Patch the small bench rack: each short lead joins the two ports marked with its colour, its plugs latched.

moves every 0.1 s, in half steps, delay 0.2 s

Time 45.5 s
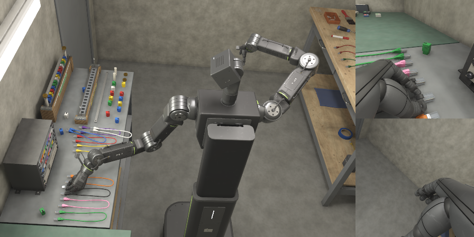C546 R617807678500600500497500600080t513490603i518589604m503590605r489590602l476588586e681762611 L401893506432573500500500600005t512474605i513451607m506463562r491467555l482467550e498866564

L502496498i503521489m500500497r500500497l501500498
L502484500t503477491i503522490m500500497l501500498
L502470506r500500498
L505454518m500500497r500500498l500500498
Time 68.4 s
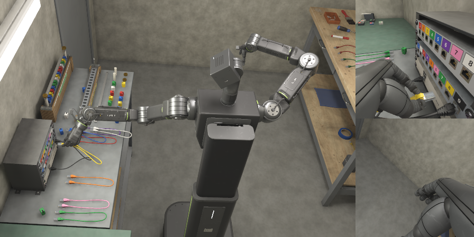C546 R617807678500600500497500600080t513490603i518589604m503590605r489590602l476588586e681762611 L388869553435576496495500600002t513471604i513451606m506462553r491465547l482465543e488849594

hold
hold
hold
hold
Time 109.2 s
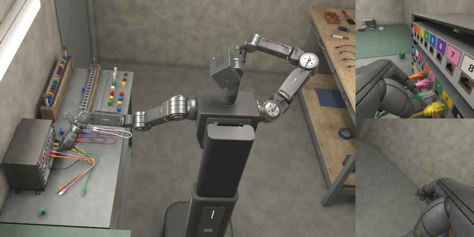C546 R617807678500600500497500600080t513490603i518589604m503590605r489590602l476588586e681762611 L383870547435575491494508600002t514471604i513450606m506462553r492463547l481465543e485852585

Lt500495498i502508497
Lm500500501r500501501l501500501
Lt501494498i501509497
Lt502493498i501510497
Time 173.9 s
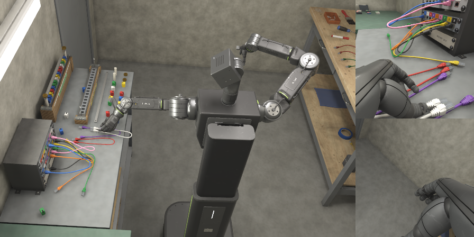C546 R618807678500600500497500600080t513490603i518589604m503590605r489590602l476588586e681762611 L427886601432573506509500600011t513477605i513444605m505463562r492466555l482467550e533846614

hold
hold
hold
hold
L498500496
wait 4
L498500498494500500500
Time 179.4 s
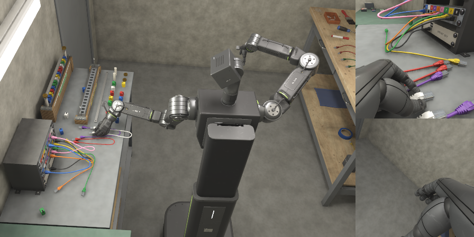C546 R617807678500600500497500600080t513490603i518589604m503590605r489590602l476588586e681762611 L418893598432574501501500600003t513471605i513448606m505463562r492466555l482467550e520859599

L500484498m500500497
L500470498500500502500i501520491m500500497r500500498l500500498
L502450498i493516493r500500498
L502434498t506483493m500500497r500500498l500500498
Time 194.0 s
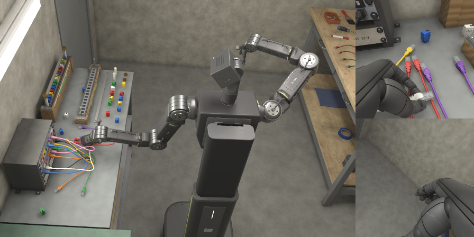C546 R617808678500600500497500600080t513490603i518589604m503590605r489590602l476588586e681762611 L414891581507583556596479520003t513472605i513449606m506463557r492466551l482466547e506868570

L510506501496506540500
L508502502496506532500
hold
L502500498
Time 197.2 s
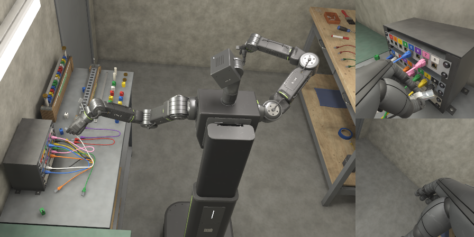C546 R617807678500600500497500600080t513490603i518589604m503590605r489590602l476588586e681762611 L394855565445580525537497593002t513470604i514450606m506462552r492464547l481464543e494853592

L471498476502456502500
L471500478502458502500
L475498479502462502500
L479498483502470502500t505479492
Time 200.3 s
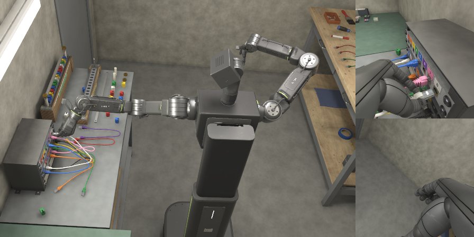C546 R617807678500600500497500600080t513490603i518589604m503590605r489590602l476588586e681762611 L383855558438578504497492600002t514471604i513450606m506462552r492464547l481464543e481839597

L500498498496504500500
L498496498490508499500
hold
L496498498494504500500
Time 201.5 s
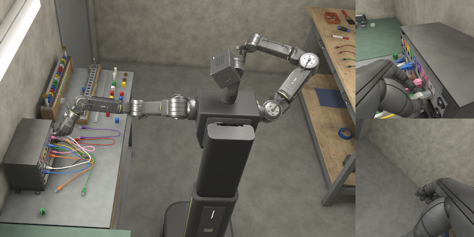C546 R617807678500600500497500600080t513490603i518589604m503590605r489590602l476588586e681762611 L380854558438579503501497600002t514471604i513450605m506462552r492464547l481464543e480839595

L490496499
L490498499
L498498498
L504498498
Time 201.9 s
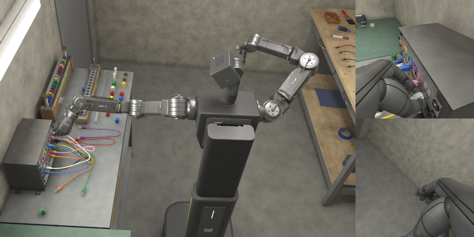C546 R617807678500600500497500600080t513490603i518589604m503590605r489590602l476588586e681762611 L379854558438579503501497600002t514471604i513450605m506462552r492464547l481464543e478838595

L506500498
hold
hold
hold
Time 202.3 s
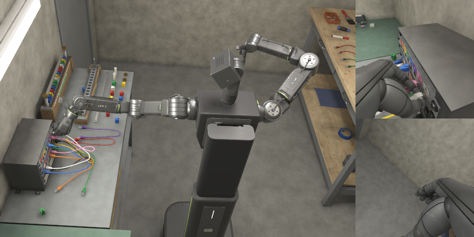C546 R617807678500600500497500600080t513490603i518589604m503590605r489590602l476588586e681762611 L378854558438579503501497600002t513471604i513450606m506462552r492464547l481464543e478838595

L508492498t500493498i501508497
L514486497t500499500i500501500
L524476499t500501500i500499500
L536466504t500501500i500499500e520492531
L549470517500500502500t500502500i500498500e535490548
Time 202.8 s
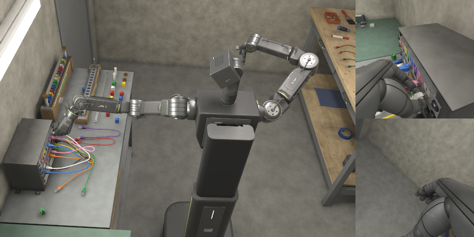C546 R617807678500600500497500600080t513490603i518589604m503590605r489590602l476588586e681762611 L379854558438579503501497600003t514471604i513449606m506462552r492464547l481464543e478839595

L556484533498500504500t500505500i500495500m500500502r500500501l500500501e551500551
L563514549498502506500t499504500m500503504r500503503l501502504
L567540559496502508500m500501504r500502505l500501503
L565574557m500501506r500501503l501502504
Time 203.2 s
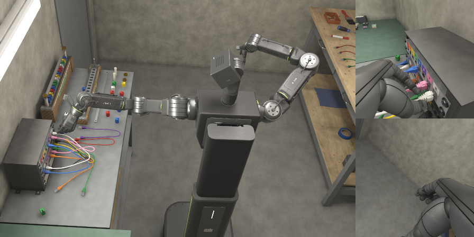C546 R618807678500600500497500600080t513490603i518589604m503590605r489590602l476588586e681762611 L385850560438578503501497600007t514474605i513447606m506462553r492464547l481464543e483838601

L559598549498502506500m500500505r500500502l500500503
L552614541t500501500i500501500m500500502r500500502l500500501
L546620538498502504500m500500502l500500501e573558478
L542616534498502504500r500500502l500500501e563552475
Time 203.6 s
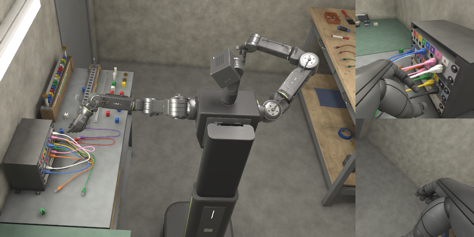C546 R617808678500600500497500600080t513490603i518589604m503590605r489590602l476588586e681762611 L394857569435576503502498600010t513476604i513444606m506464558r492466551l482466547e497845605

L538606530r500500502e555544475
L531588524m499500502l500500501
L525568521500500502500r500500502l501501501
L517542513m500499501
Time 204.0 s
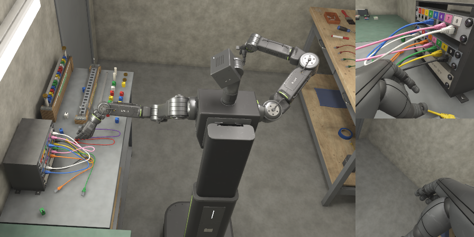C546 R617807678500600500497500600080t513490603i518589604m503590605r489590602l476588586e681762611 L402877575433574502503500600010t513477604i513445606m506464561r492466554l482466549e507853602

L510522505
hold
hold
hold
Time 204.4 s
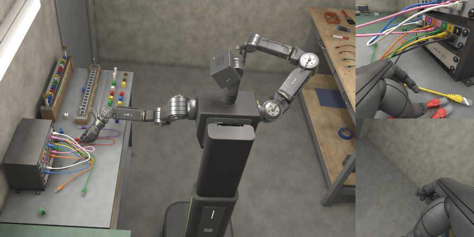C546 R617807678500600500497500600080t513490603i518589604m503590605r489590602l476588586e681762611 L405886578432573502503500600010t513477604i513445606m505464562r492466556l482467550e511856600

hold
L500500500494498498500
L498500500488496497500
L494502500480494495500
L492504502474492493500
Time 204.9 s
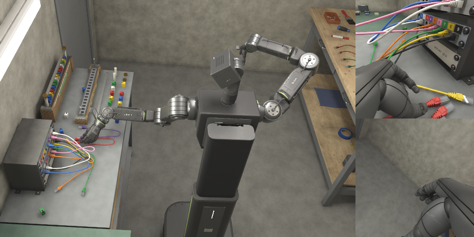C546 R617807678500600500497500600080t513490603i518589604m503590605r489590602l476588586e681762611 L405887578432573502503500600010t513477604i513445606m506463562r492466556l483467550e511856600

L490506503468490492500
L490506503463490490500
L492506502466490492500
L492506500470492494500
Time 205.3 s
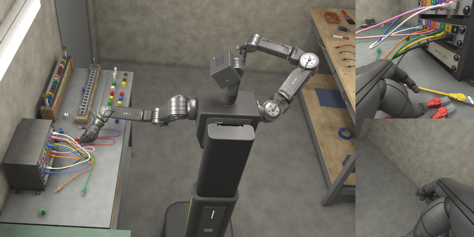C546 R617807678500600500497500600080t513490603i518589604m503590605r489590602l476588586e681762611 L404887578435575489499513599010t513477604i513445606m506463562r492466556l483467550e507856599

L494510498478494495500
L496518500486496497500e476490497
L498518506e482486507
L501514514e487484513
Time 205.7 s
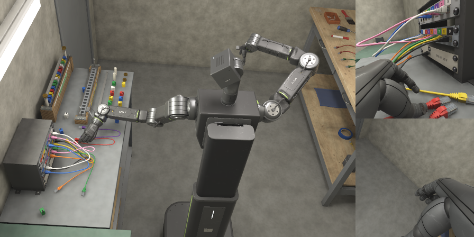C546 R617807678500600500497500600080t513490603i518589604m503590605r489590602l476588586e681762611 L403889578439575473495531595010t513477604i513445606m506463562r492466556l483467550e502855597

L499504520e489484515
L501496522
L501484514502500500500
L502474502506502502500
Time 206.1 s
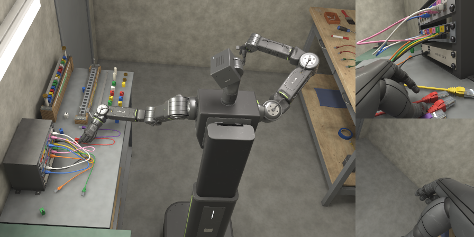C546 R617807678500600500497500600080t513490603i518589604m503590605r489590602l476588586e681762611 L402891580440574470494534594010t513477604i513445606m506463562r492466556l483467550e499853598

L506474494512504503500
L507480488518506505500
L511488485526508507500
L513492481532508508500
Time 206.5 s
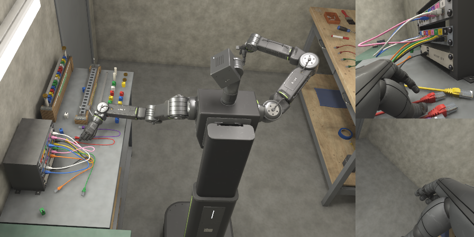C546 R617807678500600500497500600080t513490603i518589604m503590605r489590602l476588586e681762611 L402889582439575472495531595010t513477604i513445606m506463562r492466556l483467550e501852600

L513492481535510510500
L513492481535510510500
L511492483530508508500
L509494485524506507500
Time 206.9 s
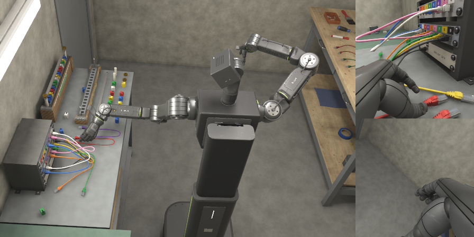C546 R617807678500600500497500600080t513490603i518589604m503590605r489590602l476588586e681762611 L404887580436575487499516599010t513477604i513445606m506463562r492466556l483467550e507853602

L505494490516504505500
hold
hold
hold
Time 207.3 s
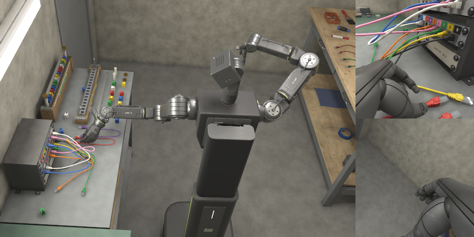C546 R617807678500600500497500600080t513490603i518589604m503590605r489590602l476588586e681762611 L405886578432574501502501600010t513477604i513445606m506463562r492466556l483467550e511853604

hold
L492506498
L480512499
L470518498
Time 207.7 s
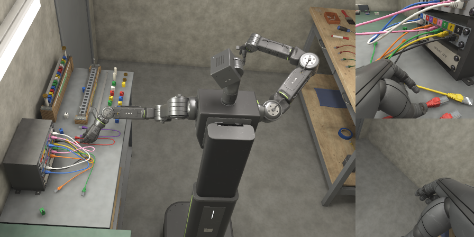C546 R617807678500600500497500600080t513490603i518589604m503590605r489590602l476588586e681762611 L405886578432573502503499600010t513477604i513445606m506463562r492466556l483467550e511853604

L464520500
L464522498
L470520500
L478518499
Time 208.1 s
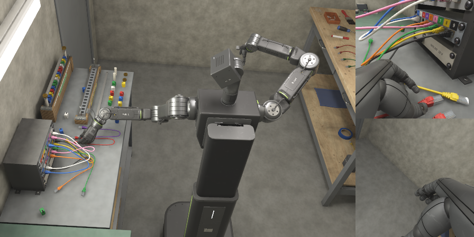C546 R617807678500600500497500600080t513490603i518589604m503590605r489590602l476588586e681762611 L400889578432573502503500600010t513477604i513445606m506463562r492466556l483467550e507853602

L484514499
L492510498
hold
hold
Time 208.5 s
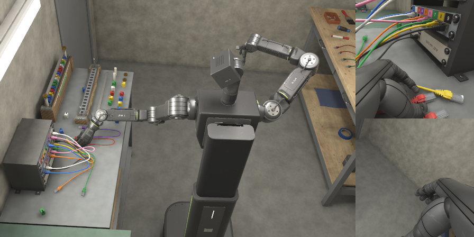C546 R617807678500600500497500600080t513490603i518589604m503590605r489590602l476588586e681762611 L396892579432573502503500600010t513477604i513445606m506463562r492466556l483467550e502853599

Lt500498500i500504500
Lt500495500i500506500
Li500506500
Lt500496500i501507500
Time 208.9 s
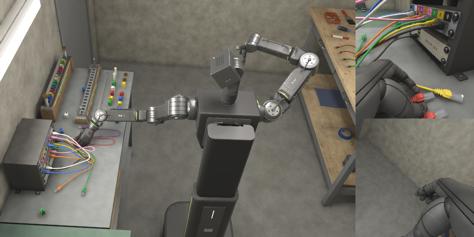C546 R617807678500600500497500600080t513490603i518589604m503590605r489590602l476588586e681762611 L396893578432573502503500600009t513476604i513446606m506463562r492466556l483467550e502853599

Lt500499500i501504500
Lt501491497i502510496m500500499r500500499
Lt502483494i503517492m500500497r500500497l500500498
Lt502477490i503521489
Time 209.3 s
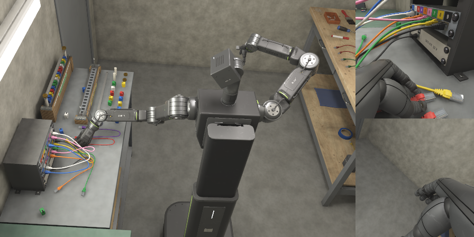C546 R617807678500600500497500600080t513490603i518589604m503590605r489590602l476588586e681762611 L396893578432573502503500600004t513474605i514451607m506463562r492466556l483467550e502853599

L500496498t502478491m500500497
L502484498i502521490m500500497r500500498l501500498
L504470498t504479492r500500498
L510452495m500500497r500500498l500500498
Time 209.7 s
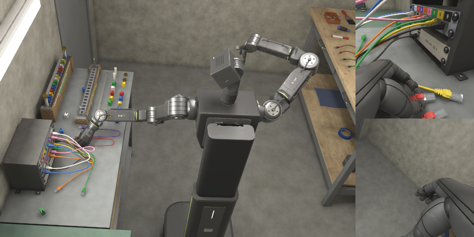C546 R617807678500600500497500600080t513490603i518589604m503590605r489590602l476588586e681762611 L396893578432573502503500600001t511471604i516452605m506463559r492466553l482467548e502853599

L516436491e516482531
L523414489498500498500t505478491m500500498r500500498l500500498
L531396486m500500498r500500498
L537380484
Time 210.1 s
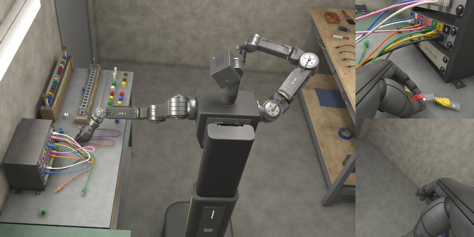C546 R617807678500600500497500600080t513490603i518589604m503590605r489590602l476588586e681762611 L397885578432573503503499600002t512472604i514452605m506463556r492467551l482467546e503852602

L541370482500498498500
L543366480t505478491m500499498r499499499l500499499
L543364476500498496500
L542370464
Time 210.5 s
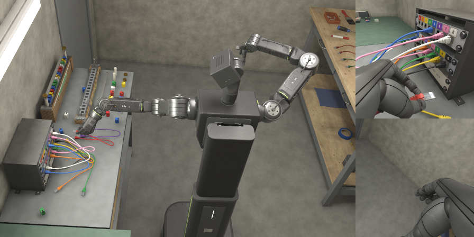C546 R617808678500600500497500600080t513490603i518589604m503590605r489590602l476588586e681762611 L403867576433574502503500600002t512472604i514452605m506463554r492467549l483467544e507847609

L539382448500498498500
L534402422500496498500r500499499l500499499
L527424400
L520450379500496498500
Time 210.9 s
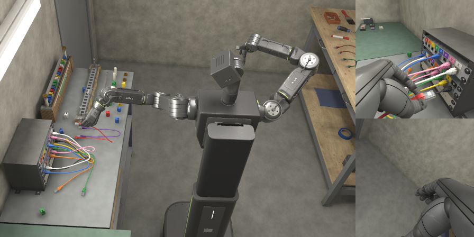C546 R617808678500600500497500600080t513490603i518589604m503590605r489590602l476588586e681762611 L409849572434575502503500600003t515472604i514452605m506462552r491466548l482466544e507840615

L515470367500496500500
L507488359
L497504360498496500500
L481524373498496500500
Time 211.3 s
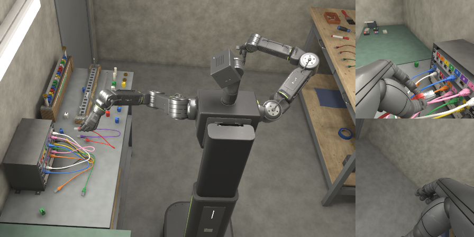C546 R617807678500600500497500600080t513490603i518589604m503590605r489590602l476588586e681762611 L412839552435576501501499600003t515472604i514452605m506462552r492465547l482465543e500837614

L462546392500494500500t501478491r500499499
L444568417e451520441
L427586440500496500500
L418598456500496500500
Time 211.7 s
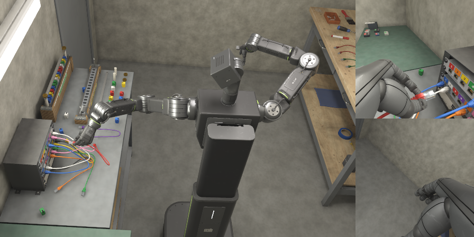C546 R617807678500600500497500600080t513490603i518589604m503590605r489590602l476588586e681762611 L409843532435576499499500600003t515472604i514452605m506462552r492465547l482465543e489838606

L414602468
L421596478500496502500
L429584484
L443566487
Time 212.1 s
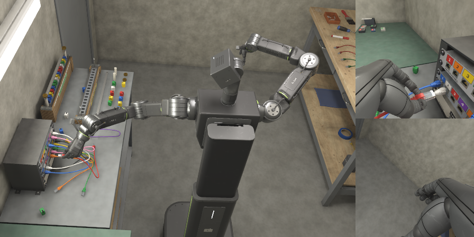C546 R617807678500600500497500600080t513490603i518589604m503590605r489590602l476588586e681762611 L396858525435576498496500600003t514472604i514452605m506462552r492464547l482465543e482841596

L457550490
L476532495
L488516497500500500500
hold
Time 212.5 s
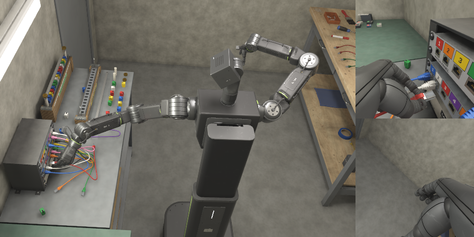C546 R617807678500600500497500600080t513490603i518589604m503590605r489590602l476588586e681762611 L386868523435576497495500600003t514472604i514452605m506462552r492464547l482465543e478842590

hold
hold
hold
L498498496496506500500t501481493i503518492
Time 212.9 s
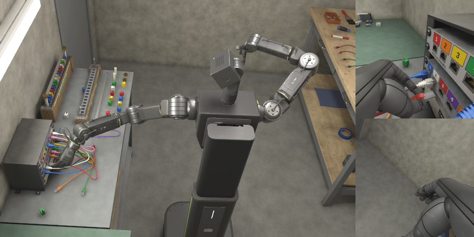C546 R617807678500600500497500600080t513490603i518589604m503590605r489590602l476588586e681762611 L385870523435576497495500600003t514472604i514452605m506462552r492464547l482465543e477842588

L492496496494512500500t501483494i503517493
L490496497494512500500t501485495i502515494
L490498497t501486495i501514494
L494498498498504500500i500514495
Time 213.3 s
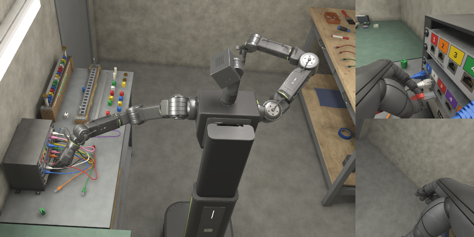C546 R617807678500600500497500600080t513490603i518589604m503590605r489590602l476588586e681762611 L384870523435576498499502600003t513472604i516452606m506462552r492464547l482465543e477842588

Lt502487495i502513495
Lt502487496
Lt502488496i502513495
hold
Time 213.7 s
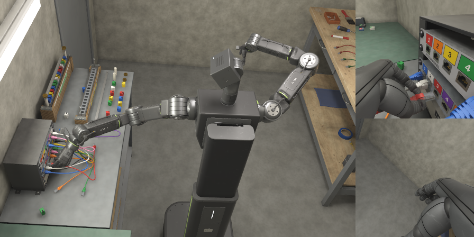C546 R617807678500600500497500600080t513490603i518589604m503590605r489590602l476588586e681762611 L383870523435576498501503600003t513472604i514451606m506462552r492464547l482465543e477843586

hold
hold
L502498498502498500500
L500498498502492500500
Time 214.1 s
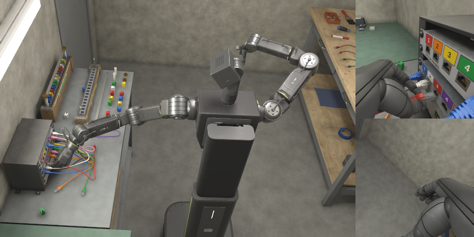C546 R617807678500600500497500600080t513490603i518589604m503590605r489590602l476588586e681762611 L383870523435576498501503600003t514472604i514451606m506462552r492464547l482465543e477843586

L498498498504490502500
L496498498
L496498498
L494500498
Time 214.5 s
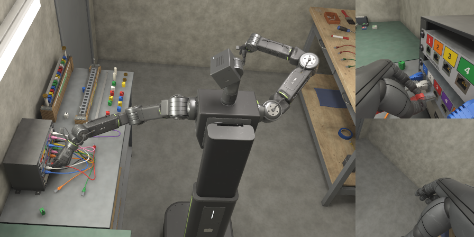C546 R617807678500600500497500600080t513490603i518589604m503590605r489590602l476588586e681762611 L383870523434575497498502600003t514472604i514451606m506462552r492464547l482465543e476842587

L492498498
L490498499
L488498499
L488498497
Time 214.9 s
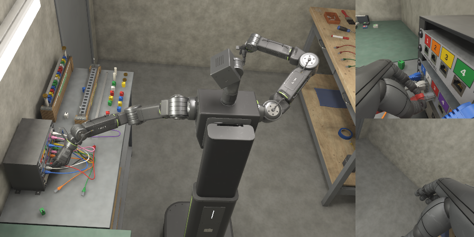C546 R617807678500600500497500600080t513490603i518589604m503590605r489590602l476588586e681762611 L381870523434575497497502600003t514472604i514451606m506462552r492464547l482465543e475841586

L488498497
L486498499
L490498499
L498498498
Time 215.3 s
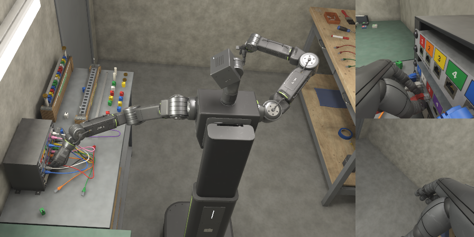C546 R617807678500600500497500600080t513490603i518589604m503590605r489590602l476588586e681762611 L379870523434575497497502600003t514472604i514451606m506462552r492464547l482465543e474841585

L506498498
hold
hold
hold
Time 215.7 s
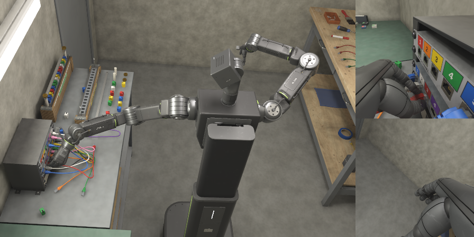C546 R617807678500600500497500600080t513490603i518589604m503590605r489590602l476588586e681762611 L379869523434575497497502600003t514472604i514451606m506462552r492464547l482465543e473840584

hold
L510492497t501492498i501508497
L514486499t500498499i500502499
L524474501t500501500i500499500
L534460502500504500500t500501500i500499500
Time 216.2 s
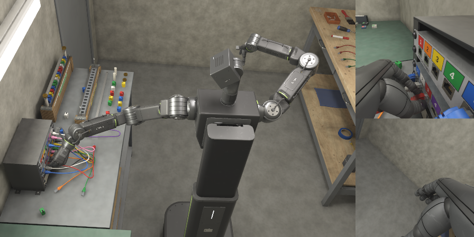C546 R617807678500600500497500600080t513490603i518589604m503590605r489590602l476588586e681762611 L379869523434575497497502600003t514472604i514451606m506462552r492464547l482465543e473840584

L539446510498510500500i500499500
L537438516496520500500t499500500i499497500m500500502r500502502l500502502
L537428526494530500500t499500500m500501506r500502505l500502505
L542420532494538500500m500501504r500501504l500501503e531518522
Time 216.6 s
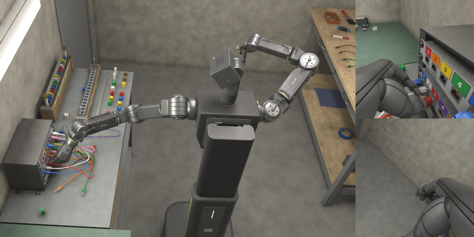C546 R617807678500600500497500600080t513490603i518589604m503590605r489590602l476588586e681762611 L383864523434575498499502600005t514473604i514450606m506462552r492464547l482465543e475840588

L546426538492544500500m500501506r500500503l500500502
L550440541492548500500m499499503r500499503l501500501
L550462543492550500500m499499503
L550478543492550502500t499498500i500503500m500500503r500500504l501500503
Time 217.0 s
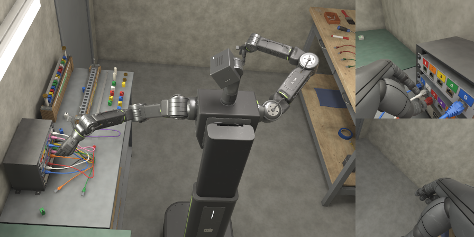C546 R617807678500600500497500600080t513490603i518589604m503590605r489590602l476588586e681762611 L390852529435576509520506598005t513473604i513447606m506463558r492466551l482467546e480842592

L548488544490550503500t500496500i501506500m500501503l500500503
L550494543490550501500t500496500
L550496543490550501500t500496500i501506500
L550496543492550500500t500496500i501506499
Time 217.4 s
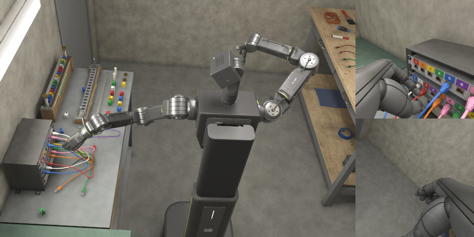C546 R617807678500600500497500600080t513490603i518589604m503590605r489590602l476588586e681762611 L398848537438576522545511589001t513471604i513451606m505463562r492466555l482467550e487848592

L550500543492550500500t500496500
L548504542492550500500t500496500
L540508534494542500500t500496500
L531508526496534500500t500497499i500502499m500500499r500500499
